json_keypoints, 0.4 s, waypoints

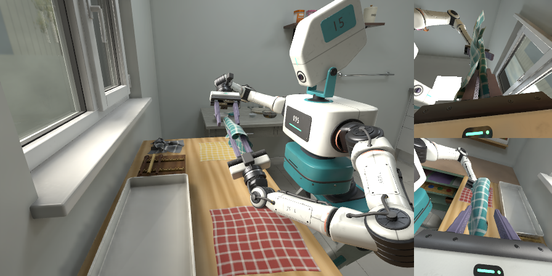R 408 -41 236, 3 85 -53, 100 1 9, 64. L 402 52 226, 18 -84 50, 95 1 -31, 21. Base. Camera 561 803 485, -7 -94 -34, -100 8 -1
{"right": {"points": [404.0, -143.0, 299.1, 366.0, -41.6, 232.4, 449.9, -40.3, 239.7]}, "left": {"points": [380.8, 153.8, 165.7, 421.3, 52.7, 220.0, 382.8, 52.1, 232.5]}, "base": [0.0, 0.0, 0.000]}

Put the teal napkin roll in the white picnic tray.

{"right": {"points": [415.2, -140.8, 298.1, 376.4, -39.4, 231.8, 460.5, -38.2, 238.1]}, "left": {"points": [371.9, 153.5, 175.1, 425.2, 52.4, 216.3, 394.8, 52.0, 237.7]}}
